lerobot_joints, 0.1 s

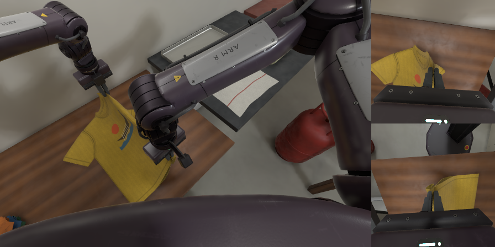R joints 107 4 -109 115 -68 7 160, 322 32 126, 2 -2 -100, -65 76 -3, 4. L joints 103 32 -122 65 -70 20 -16, 608 280 126, 2 -1 -100, 65 -76 2, 4. Torso joints 736. Base. Camera 125 -4 632, 52 -5 -85, -8 -100 0
{"right_j1.pos": 106.9, "right_j2.pos": 3.7, "right_j3.pos": -108.8, "right_j4.pos": 114.9, "right_j5.pos": -68.5, "right_j6.pos": 7.3, "right_j7.pos": 159.6, "right_grip.pos": 4, "left_j1.pos": 102.9, "left_j2.pos": 31.5, "left_j3.pos": -121.8, "left_j4.pos": 64.7, "left_j5.pos": -70.2, "left_j6.pos": 20.3, "left_j7.pos": -15.8, "left_grip.pos": 4, "t1.pos": 735.9, "forward.pos": 0.0, "left.pos": 0.0, "turn_left.pos": 0.0}

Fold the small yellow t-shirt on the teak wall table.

{"right_j1.pos": 109.9, "right_j2.pos": 4.7, "right_j3.pos": -106.7, "right_j4.pos": 115.5, "right_j5.pos": -70.6, "right_j6.pos": 10.9, "right_j7.pos": 157.4, "right_grip.pos": 5, "left_j1.pos": 106.2, "left_j2.pos": 34.4, "left_j3.pos": -121.8, "left_j4.pos": 68.4, "left_j5.pos": -70.9, "left_j6.pos": 20.9, "left_j7.pos": -13.5, "left_grip.pos": 0, "t1.pos": 735.8, "forward.pos": 0.0, "left.pos": 0.0, "turn_left.pos": 0.0}
